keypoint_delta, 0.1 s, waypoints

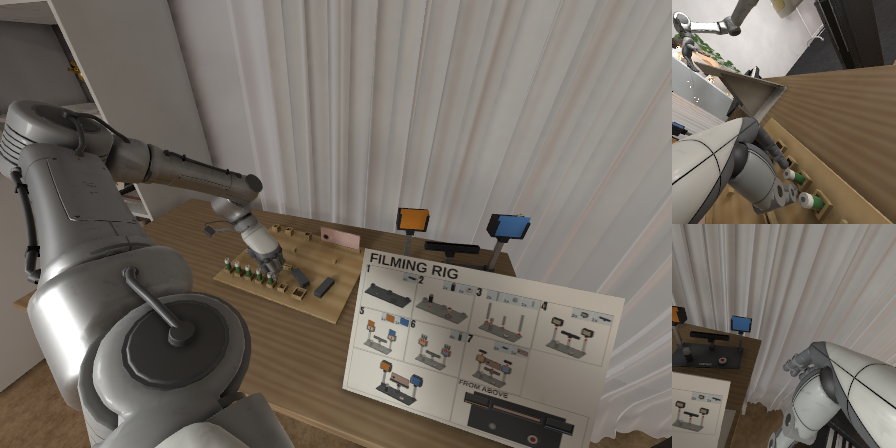R 532 266 206, -26 95 13, 56 4 83, 104, tips 9 -10 133, 25 112 135, 7 113 135, -11 113 131. L -194 529 546, 7 99 10, -79 0 62, 13, tips 15 -30 134, 17 -71 135, 7 -47 80, -11 -43 71. Base. Head 46 33. Camera 587, 0 55 84, 100 0 0

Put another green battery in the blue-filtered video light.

R501500500 L500499500505500497495500505t501496500i500505500m500500500r500499499 B500500500 E498500
